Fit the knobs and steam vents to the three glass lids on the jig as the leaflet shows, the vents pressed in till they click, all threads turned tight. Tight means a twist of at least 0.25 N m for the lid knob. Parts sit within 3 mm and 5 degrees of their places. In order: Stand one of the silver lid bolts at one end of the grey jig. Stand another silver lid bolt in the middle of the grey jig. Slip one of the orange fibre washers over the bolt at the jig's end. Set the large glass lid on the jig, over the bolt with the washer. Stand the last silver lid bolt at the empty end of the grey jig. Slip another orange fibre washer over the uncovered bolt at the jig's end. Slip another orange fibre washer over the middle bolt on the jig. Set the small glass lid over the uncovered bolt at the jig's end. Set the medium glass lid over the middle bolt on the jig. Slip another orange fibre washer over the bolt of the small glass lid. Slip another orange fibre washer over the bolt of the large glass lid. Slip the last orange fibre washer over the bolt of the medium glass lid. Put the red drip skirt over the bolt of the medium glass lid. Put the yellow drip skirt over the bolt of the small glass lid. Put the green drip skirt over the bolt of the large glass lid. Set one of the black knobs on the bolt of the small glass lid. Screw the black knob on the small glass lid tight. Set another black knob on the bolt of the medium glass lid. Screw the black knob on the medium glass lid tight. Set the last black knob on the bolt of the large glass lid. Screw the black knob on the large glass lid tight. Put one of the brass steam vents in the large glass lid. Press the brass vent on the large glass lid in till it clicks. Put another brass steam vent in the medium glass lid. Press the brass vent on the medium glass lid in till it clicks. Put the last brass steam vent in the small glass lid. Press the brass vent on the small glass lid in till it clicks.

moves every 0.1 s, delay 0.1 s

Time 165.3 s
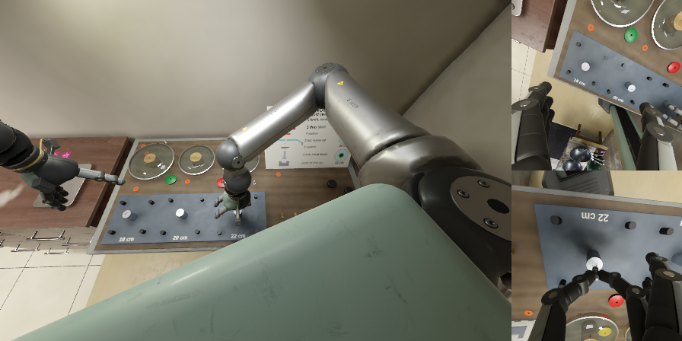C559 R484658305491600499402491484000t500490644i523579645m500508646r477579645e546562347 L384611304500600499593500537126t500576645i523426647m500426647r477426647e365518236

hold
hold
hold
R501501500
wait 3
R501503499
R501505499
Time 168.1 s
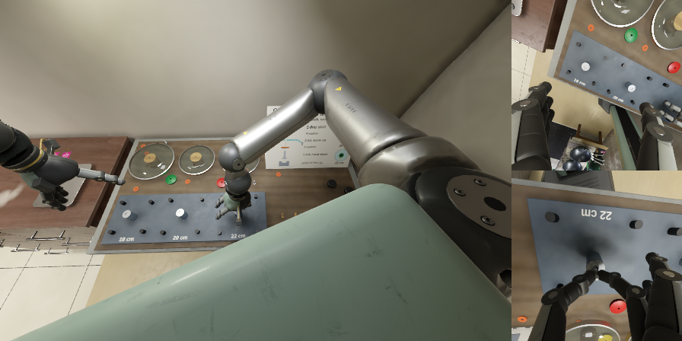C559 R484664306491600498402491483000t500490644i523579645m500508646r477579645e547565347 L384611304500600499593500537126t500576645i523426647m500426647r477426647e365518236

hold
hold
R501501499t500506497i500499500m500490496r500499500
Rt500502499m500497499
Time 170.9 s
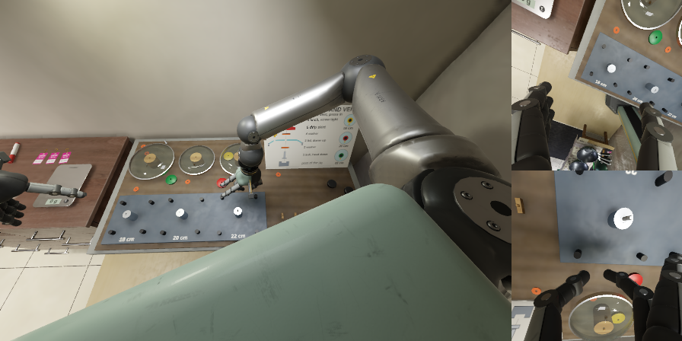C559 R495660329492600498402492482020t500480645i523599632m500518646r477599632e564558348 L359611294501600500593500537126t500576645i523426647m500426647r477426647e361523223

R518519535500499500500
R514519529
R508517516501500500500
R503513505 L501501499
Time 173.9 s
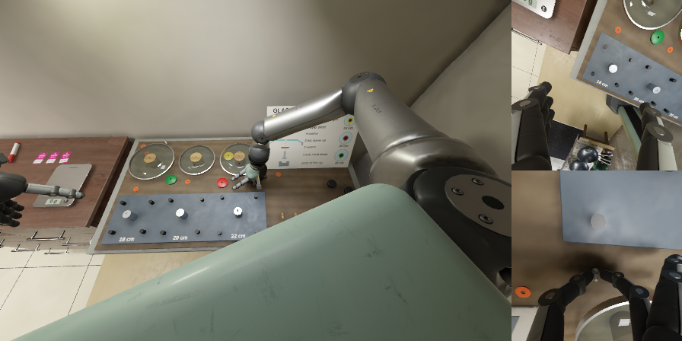C559 R501679343492600499402492482008t500486645i523599632m500512646r477599632e569566346 L359611293500600499593500537126t500576645i523426647m500426647r477426647e361524222

Rt500504500m500496500
Rt500499500m500499500
Rt500502499m500495498
Rt500506497i500499500m500489495r500499500
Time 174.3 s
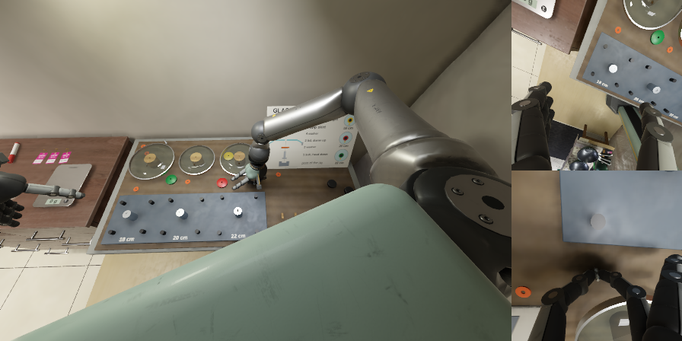C559 R501679343492600499402492482003t500489645i523599632m500509647r477599632e569566346 L359611293500600499593500537126t500576645i523426647m500426647r477426647e361524222

Rt500509496i500496503m500486493r500496503
Ri500494505m500488494r500494505
Rt500509496i500495503m500488494r500495503
Ri500497502r500497502
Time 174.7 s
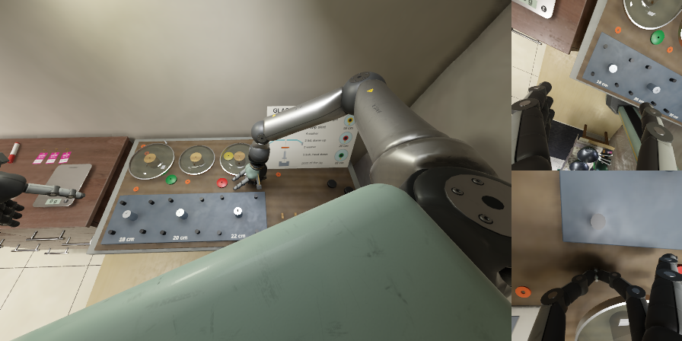C559 R501679343492600499402492482001t500489644i523593637m500507646r477593637e569566346 L359611293500600499593500537126t500576645i523426647m500426647r477426647e361524222

hold
Ri500494503r500494503
hold
R501497500
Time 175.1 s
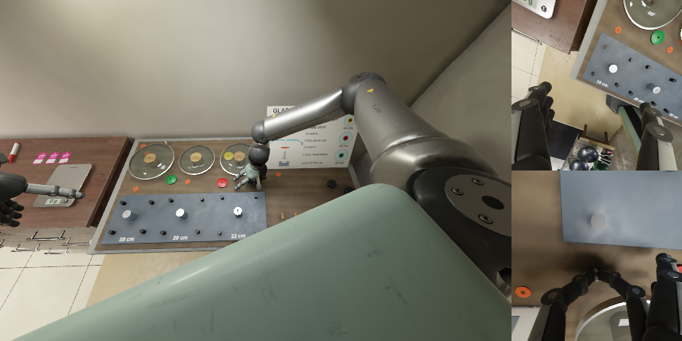C559 R501679343492600499402492482000t500489644i523588640m500507646r477588640e569566346 L359611293500600499593500537126t500576645i523426647m500426647r477426647e361524222

R501492499i500494503r500494503
R491485495500498500500i500494503r500494503
R476480487500496500500
R463476480500494500500
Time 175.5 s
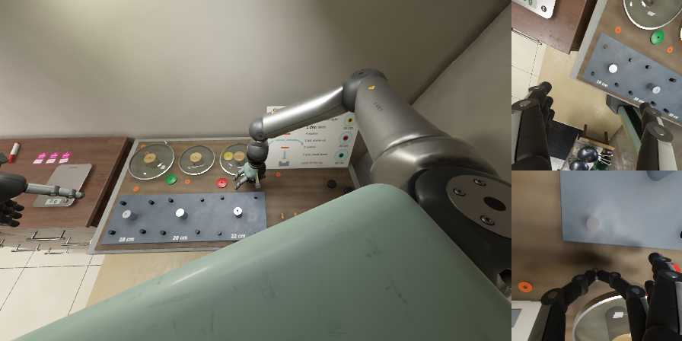C559 R498674342492600498402492480000t500489644i523581644m500507646r477581644e568564346 L359611293500600499593500537126t500576645i523426647m500426647r477426647e361524222

R459476477500493500500e460490504
R457478476500493500500e458487503
R456481475500492500500
R455485475500492500500
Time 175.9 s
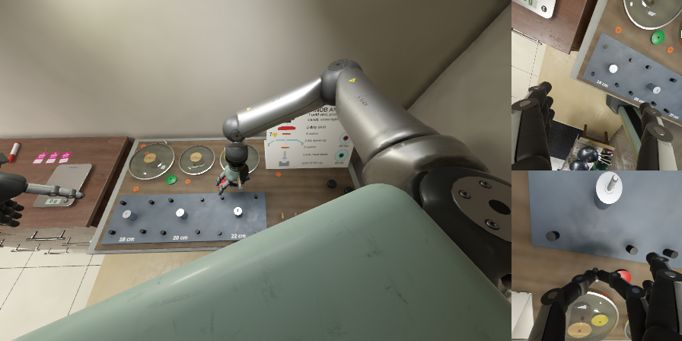C559 R480664333492600498405492470000t500489644i523579645m500507646r477579645e553560348 L359611293500600499593500537126t500576645i523426647m500426647r477426647e361524223

R454490475500491500500
R453493474500491500500
R453494474500491500500e452498486
R454494474500491501500e452497483
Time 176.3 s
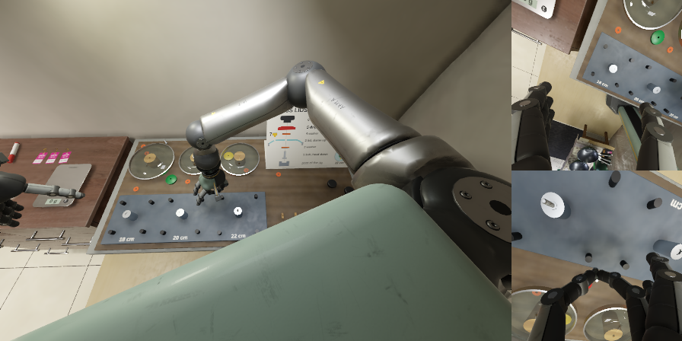C559 R459659322493600497410492458000t500489644i523579645m500507646r477579645e532559345 L359611293500600499593500537126t500576645i523426647m500426647r477426647e361524222

R457494476500492501500e457496482
R460495478500494500500e458497479
R461496478500495500500
R461497478500495501500
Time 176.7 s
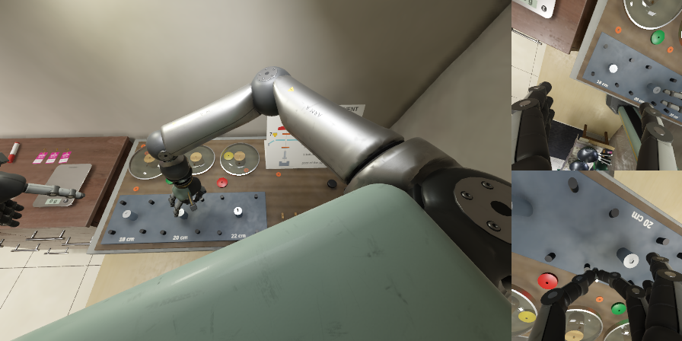C559 R440657312493600496415492448000t500489644i523579645m500507646r477579645e512558337 L359611293500600499593500537126t500576645i523426647m500426647r477426647e361524223

R462499478500495501500
R471502483
R486507492
R498508499500499501500
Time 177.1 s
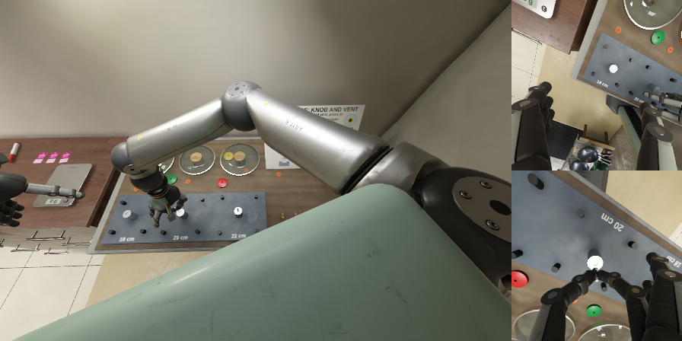C559 R426657305493600495418492443000t500489644i523579645m500507646r477579645e498559327 L359611294500600500593500537126t500576645i523426647m500426647r477426647e362524223

hold
hold
hold
R501501499
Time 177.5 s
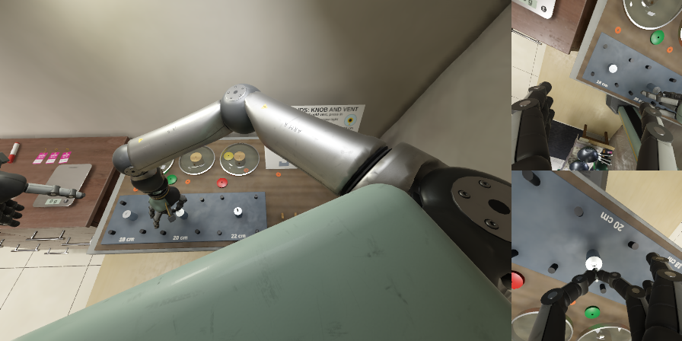C559 R425658305493600495419491443000t500489644i523579645m500507646r477579645e496560326 L359611294500600499593500537126t500576645i523426647m500426647r477426647e361524223

hold
hold
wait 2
R502502499
R502505499500499500500
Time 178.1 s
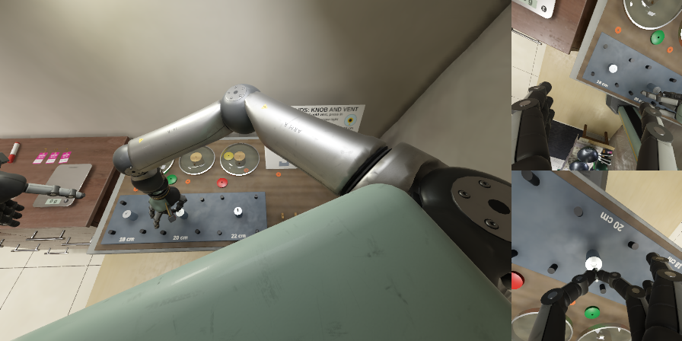C559 R425659305493600495419491443000t500489644i523579645m500507646r477579645e497560326 L359611294500600499593500537126t500576645i523426647m500426647r477426647e362524223

R503507499500498500500
R503508499499498500500
R503507499499498500500
R502505499
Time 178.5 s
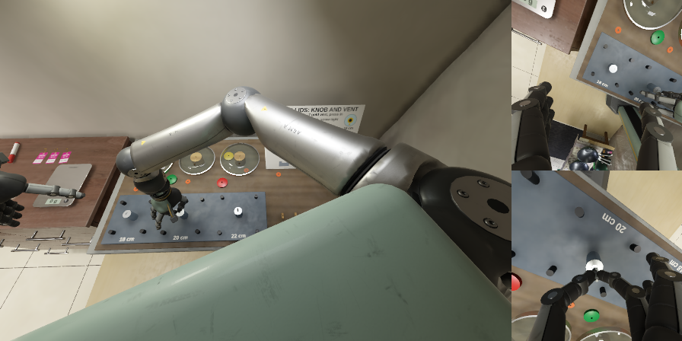C559 R426661304493600494420491441000t500489644i523579645m500507646r477579645e497562326 L359611294500600499593500537126t500576645i523426647m500426647r477426647e362524223

R502503499
hold
hold
hold
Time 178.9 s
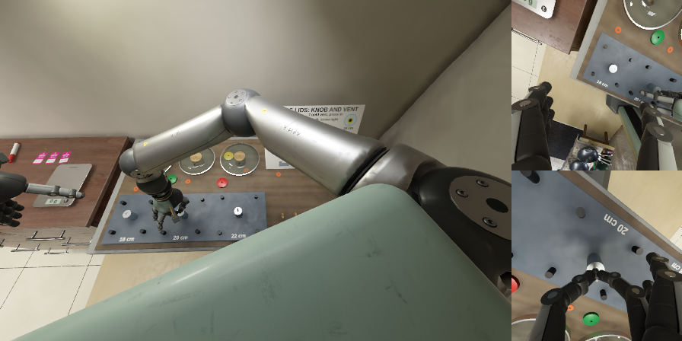C559 R426663304493600494420491440000t500489644i523579645m500507646r477579645e497563326 L359611294500600499593500537126t500576645i523426647m500426647r477426647e362524223

hold
R501501500500499501500
R500502500
R500503500
R500503500
R501503501
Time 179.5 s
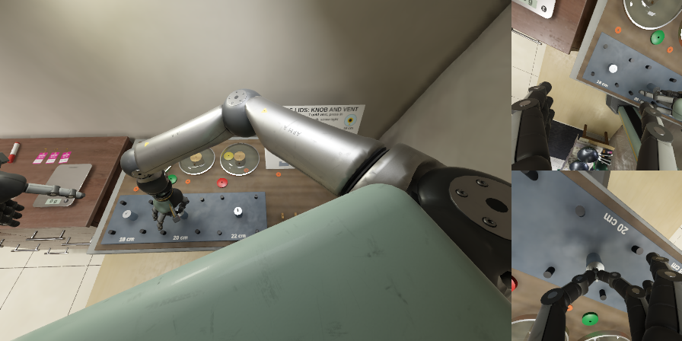C559 R426663304492599493421490440000t500489644i523579645m500507646r477579645e497563326 L359611294500600499593500537126t500576645i523426647m500426647r477426647e361524223

R501502501
R501502500
R501502499
hold
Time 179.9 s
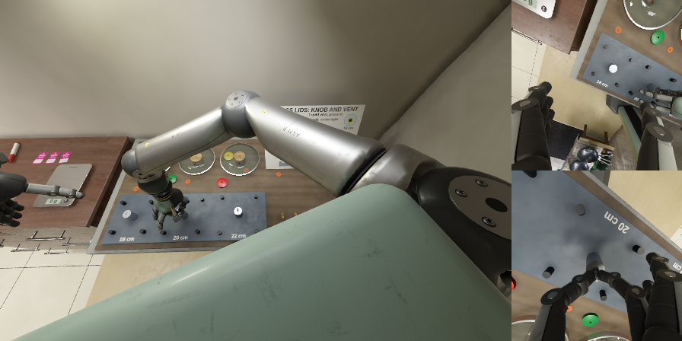C559 R426664305492599493421490440000t500489644i523579645m500507646r477579645e497563325 L359611294500600499593500537126t500576645i523426647m500426647r477426647e362524223

hold
R502501499
hold
hold
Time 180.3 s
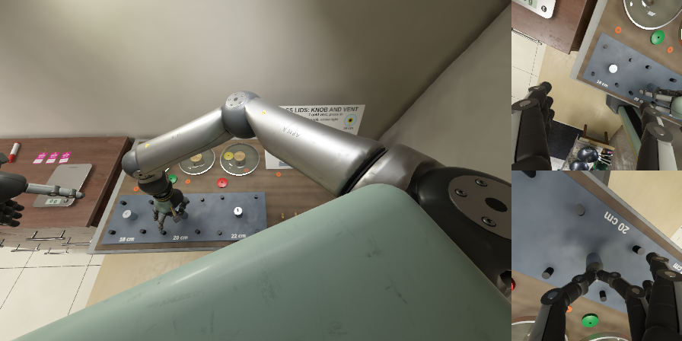C559 R426664305492599494421490440000t500489644i523579645m500507646r477579645e497564325 L359611294500600499593500537126t500576645i523426647m500426647r477426647e362524223

R501500500
hold
hold
Rt500505498m500494498
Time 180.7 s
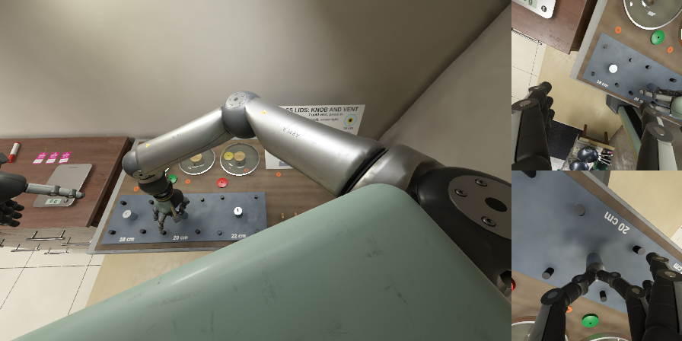C559 R426664305492599493421490440000t500489644i523579645m500507646r477579645e497564325 L359611294500600499593500537126t500576645i523426647m500426647r477426647e362524223

Rt500501500m500499500
Rt500499500m500501500
hold
Rt500499499m500500499
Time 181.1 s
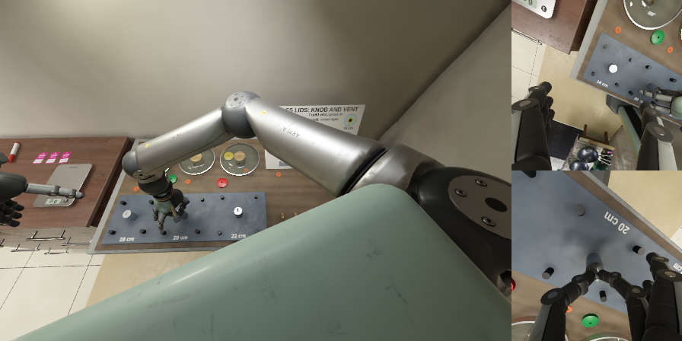C559 R426664305492599494421490440003t500489644i523579645m500509647r477579645e497564325 L359611294500600499593500537126t500576645i523426647m500426647r477426647e362524223

Rt500498500m500501500
Rt500495500m500504500
hold
Rt500497500i500507497m500504500r500507497
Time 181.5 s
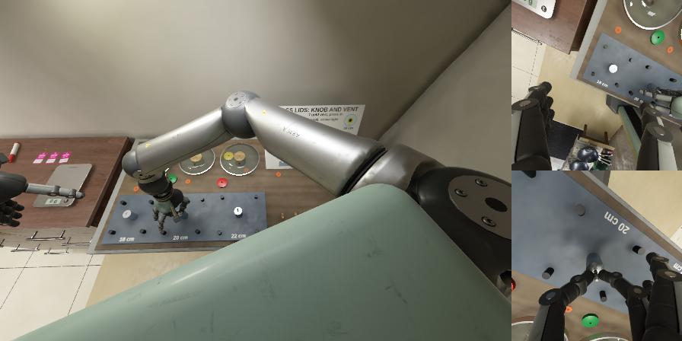C559 R426664305492600494421490440006t500486644i523579645m500510646r477579645e497564325 L359611294500600499593500537126t500576645i523426647m500426647r477426647e362524223

Ri500514492m500503500r500514492
Ri500518489r500518489
Ri500516489r500516489
Rt500499501i500511492r500511492
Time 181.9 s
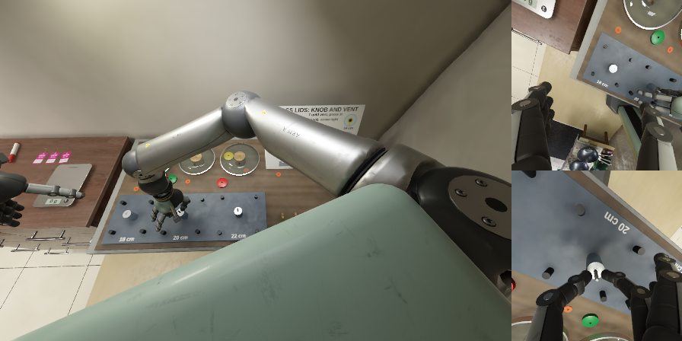C559 R426664305492600494421490440013t500484644i523590639m500514646r477590639e497564325 L359611294500600499593500537126t500576645i523426647m500426647r477426647e362524223

Ri500506495r500506495
Ri500503497m500501500r500503497
Ri500502498r500502498 Li500498499r500498499
Ri500502498r500502498 Li500491496r500491496
Ri500504497r500504497 Li500483491r500483491
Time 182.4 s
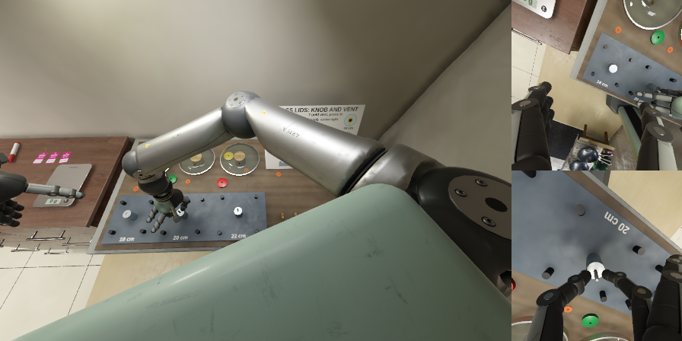C559 R426664305492599494421490440015t500483645i523600632m500515646r477600632e497564325 L359611294500600499593500537126t500576645i523425646m500426647r477425646e362524223

Li500481489r500481489
Ri500502498r500502498 Li500480487r500480487
Li500485489r500485489
hold
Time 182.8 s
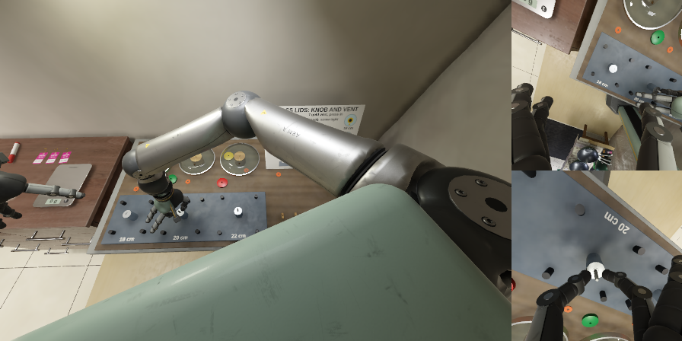C559 R426664305492600494421490440015t500483645i523603629m500515646r477603629e497564325 L359611294500600499593500537126t500576645i523407636m500426647r477407636e362524223

hold
hold
Rt500497501m500503501
Rt500483505m500517505
Rt500466505m500538505
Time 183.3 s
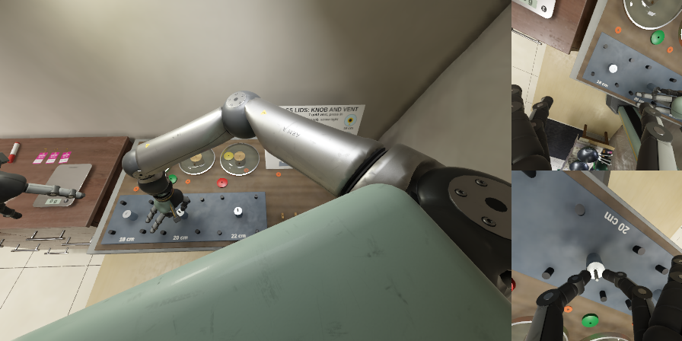C559 R426664305492599494421490440018t500482646i523603629m500517647r477603629e497564325 L359611294500600499593500537126t500576645i523397629m500426647r477397629e362524223

Rt500451501m500550500
Rt500455496m500544496
Rt500468494
Rt500482495
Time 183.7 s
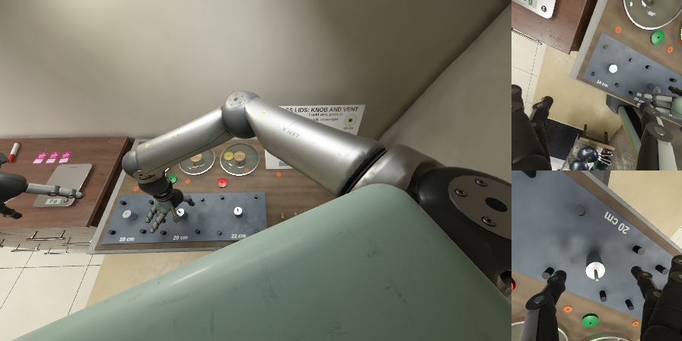C559 R426664305492599494421490440112t500437649i523603629m500567649r477603629e497564325 L359611294500600499593500537126t500576645i523397629m500426647r477397629e362524223

hold
hold
R501495499t500502499m500497499
R502488500t500506500m500494500
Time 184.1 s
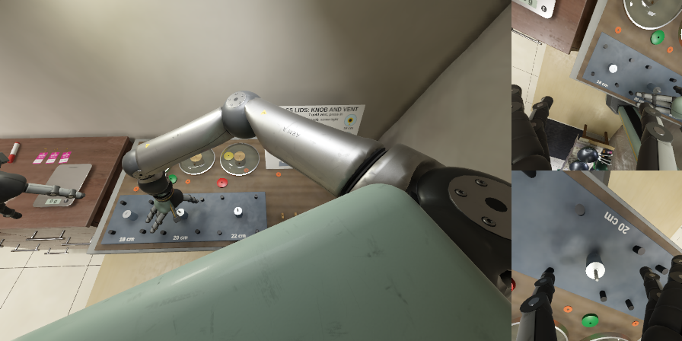C559 R426664305492600494421490440126t500425645i523603629m500573647r477603629e497564325 L359611294500600499593500537126t500576645i523397629m500426647r477397629e362524223

R505482502t500509500m500491500
R511481504500501500500t500510500m500490500e507484510
R526488512501503499500t500510499m500489499
R541497519501505499500t500508499m500490499
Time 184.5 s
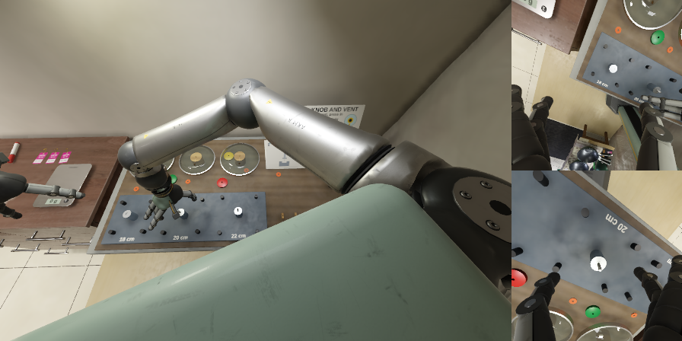C559 R429657306492600494420490440110t500435646i523603629m500563647r477603629e499559328 L359611294500600500593500537126t500576645i523397629m500426647r477397629e362524223

R548502523500506499500t500506499m500490499
R550504524500507499500t500505500m500490500
R548505523501506499500t500506500m500489500
R547504522501506499500t500508500m500488495e541497518
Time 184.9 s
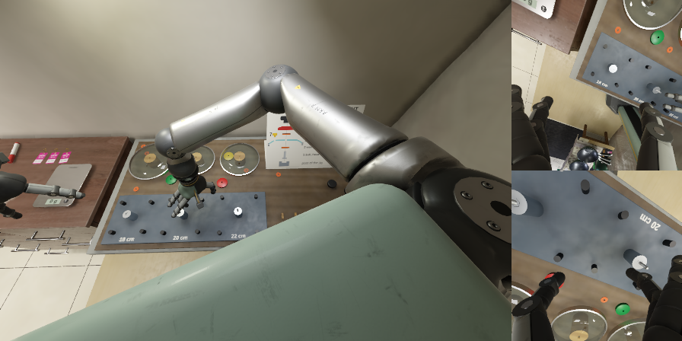C559 R449657316493600496415492448091t500442645i523603629m500550646r477603629e516558339 L359611293500600499593500537126t500576645i523397629m500426647r477397629e361524222

R547504522501507498500t500509500m500488490e540496515
R548505523501507498500t500509500m500488486e542496513
R549506524500507498500t500509497m500489488
R549505524500507498500t500508495m500490493
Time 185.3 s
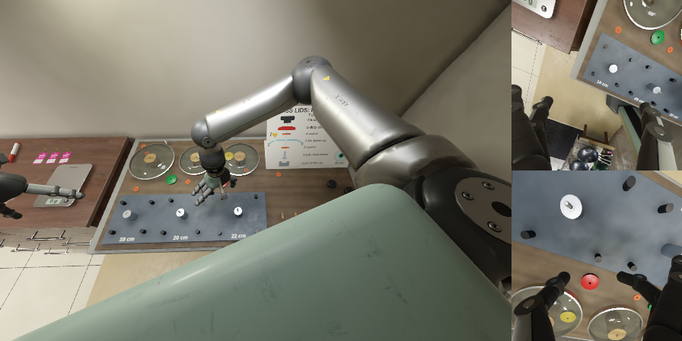C559 R470659326495600498410495457066t500451645i523603629m500534635r477603629e535557346 L359611293500600499593500537126t500576645i523397629m500426647r477397629e361524223

R548504523501507499500t500509491m500491497
R547505523501507499500t500509489m500497500
R547507523501507498500t500510488m500496500e540497500
R546509523501507498500t500510491e538497498
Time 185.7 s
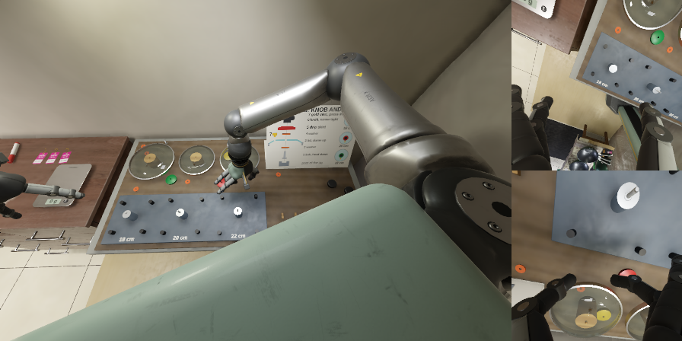C559 R490661336497600499406497467046t500463636i523603629m500526631r477603629e555557348 L359611293500600500593500537126t500576645i523397629m500426647r477397629e361524222

R542511521500506499500t500509495e535497497
R541513519500505499500t500507499e534502495
R539514518501503499500t500496504m500497499e531502494
R538515518501503499500t500503501m500499500
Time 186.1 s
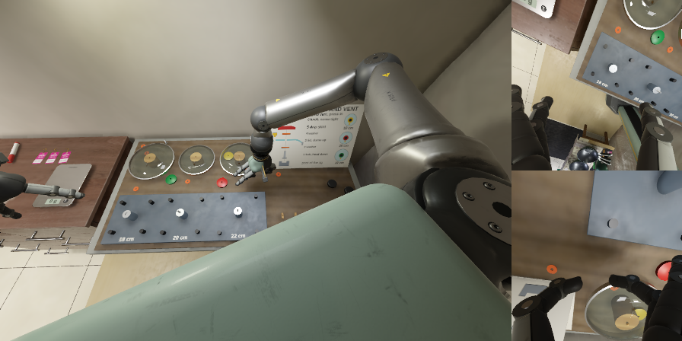C559 R509666345499600499403499475034t500472629i523603629m500524631r477603629e571557347 L359611293500600499593500537126t500576645i523397629m500426647r477397629e361524222

R537516518500503499500
R537517518500503500500m500501500
R535518517501503500500
R530517514501503499500
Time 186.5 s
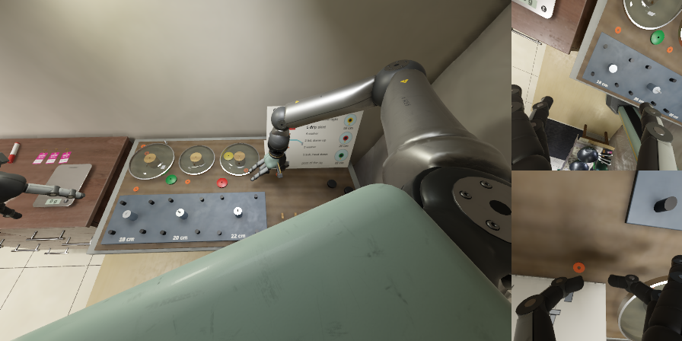C559 R525673353499600500402499479032t500474630i523603629m500523631r477603629e583558343 L359611293500600499593500537126t500576645i523397629m500426647r477397629e361524222

R518514508
R506512503
R500507500
hold
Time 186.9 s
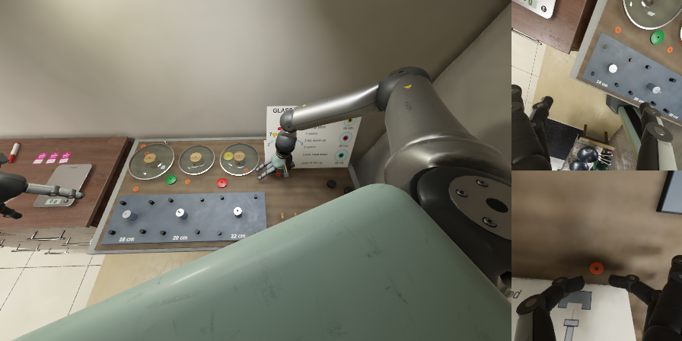C559 R531678356500600500402500481032t500474630i523603629m500524630r477603629e587561341 L359611293500600499593500537126t500576645i523397629m500426647r477397629e361524222

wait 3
R500501499
hold
hold
R501504499
R500508499e497502501
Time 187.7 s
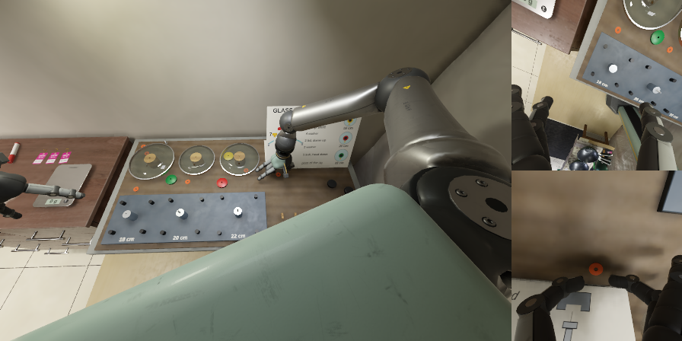C559 R531679356500600500402500481032t500474629i523603629m500524630r477603629e587561341 L359611293500600499593500537126t500576645i523397629m500426647r477397629e361524222

R500512499e494502502
R500513499
R500510499
R501506499
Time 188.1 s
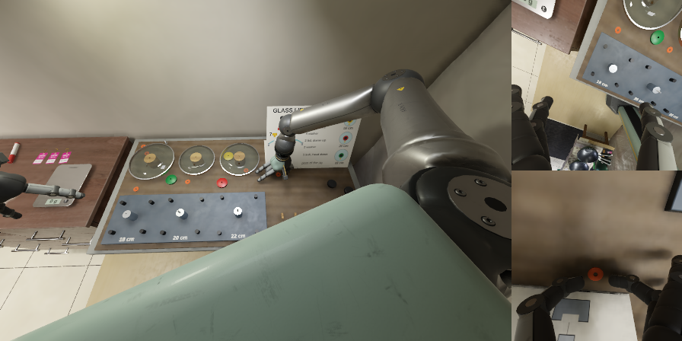C559 R530683356500600500402500481032t500474629i523603629m500524630r477603629e585563342 L359611294500600499593500537126t500576645i523397629m500426647r477397629e361524222

R501503499500500501500
hold
hold
hold
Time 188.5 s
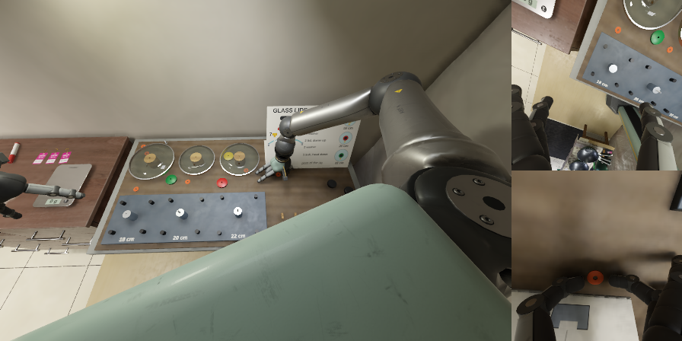C559 R530684356500600500402500481032t500474629i523603629m500524630r477603629e585564341 L359611293500600499593500537126t500576645i523397629m500426647r477397629e361524222

hold
R501503499
R501504499
R501503499
hold
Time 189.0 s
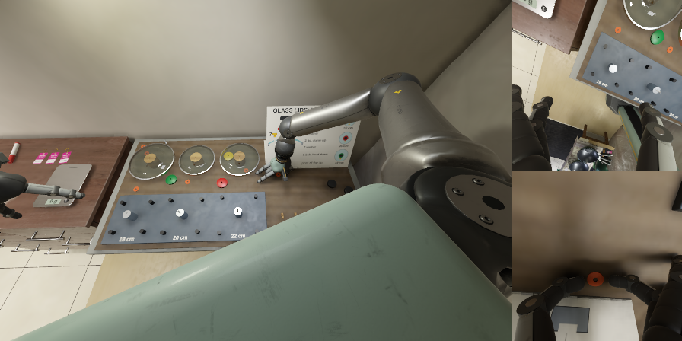C559 R530685356500600500402500481032t500474629i523603629m500524630r477603629e585564341 L359611293500600499593500537126t500576645i523397629m500426647r477397629e361524223

hold
hold
R500502499t500501499
Rm500498500
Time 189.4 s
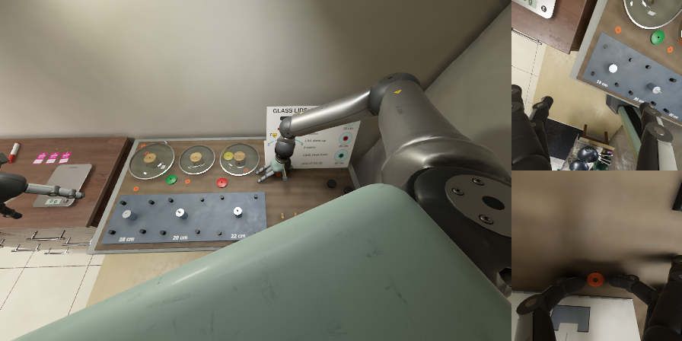C559 R531685356500600500402500481031t500475629i523603629m500524630r477603629e585564341 L359611293500600499593500537126t500576645i523397629m500426647r477397629e361524223

Rt500504500m500495500
hold
Rt500504500m500495500
Rt500503500m500495500
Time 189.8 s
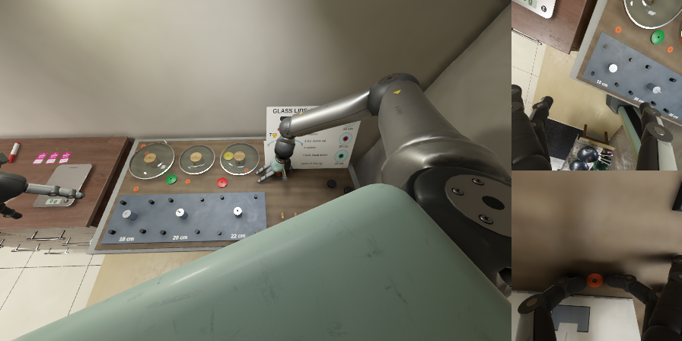C559 R530685356500600500402500481026t500477629i523603629m500520630r477603629e585564341 L359611294500600499593500537126t500576645i523397629m500426647r477397629e361524223

Rt500503500m500495500
Rt500503500m500496500
Rt500503500m500496500
Rt500504500m500496500
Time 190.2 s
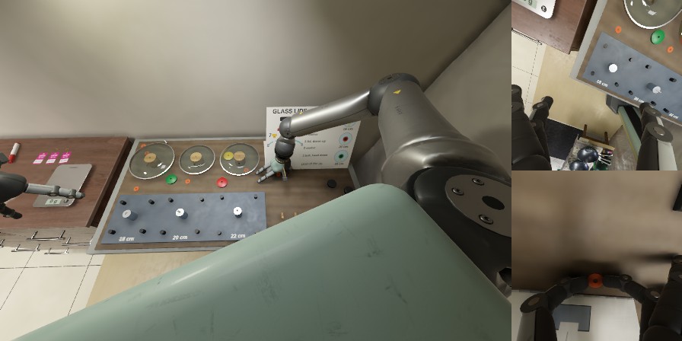C559 R530685356500600500402500481017t500480629i523603629m500514630r477603629e585564341 L359611294500600499593500537126t500576645i523397629m500426647r477397629e361524223

Rt500499500m500499500
Rt500502499i500497502m500496498r500497502
Rt500503498i500494505m500493496r500494505
Rt500504498i500494505m500492496r500494505
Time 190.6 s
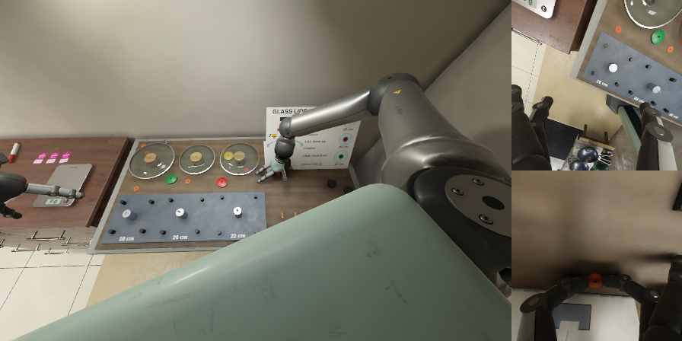C559 R530685356500600500402500481016t500480629i523601630m500514630r477601630e585564341 L359611294500600499593500537126t500576645i523397629m500426647r477397629e361524223

Rt500506498i500494505m500491496r500494505
Ri500494505r500494505
Ri500494505r500494505
Rt500506497i500494505r500494505
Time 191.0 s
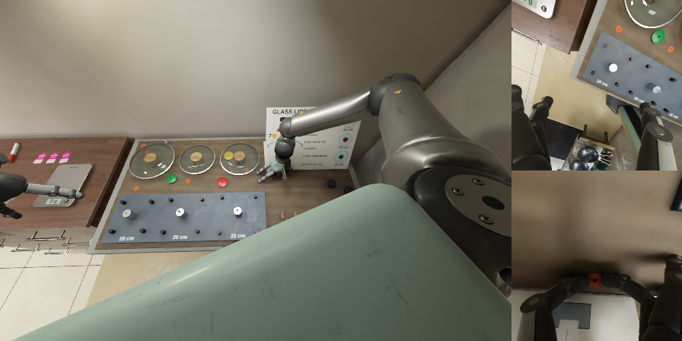C559 R530685356499600500402499481016t500480629i523598633m500514631r477597634e585564341 L359611294500600499593500537126t500576645i523397629m500426647r477397629e361524223

hold
Ri500494505r500494505
Ri500492506r500493505
R503503499500500498500
hold
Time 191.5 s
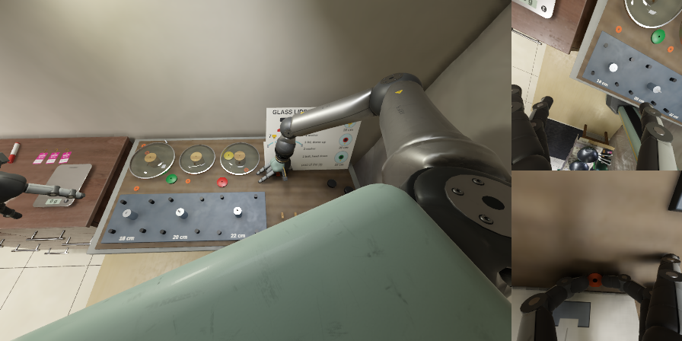C559 R530685356498600500402498481016t500480629i523595636m500514631r477595636e586564341 L359611294500600499593500537126t500576645i523397629m500426647r477397629e361524223

R503503500
R503500500
R503495499
R500487497r500495504
R496477494
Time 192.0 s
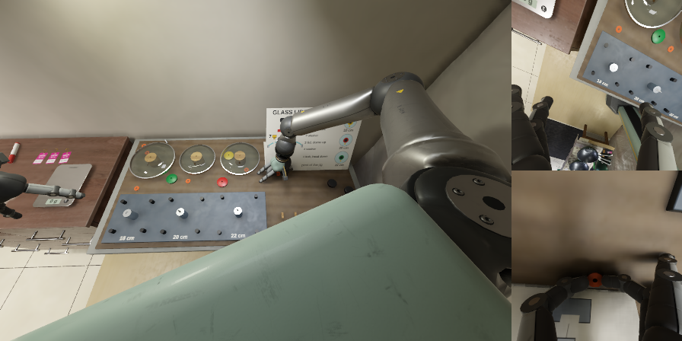C559 R530684356499600500402499481016t500480629i523591639m500514631r477591638e586563341 L359611294500600499593500537126t500576645i523397629m500426647r477397629e361524223

R492465490
R488457486
R481459480e493479505
R475468473
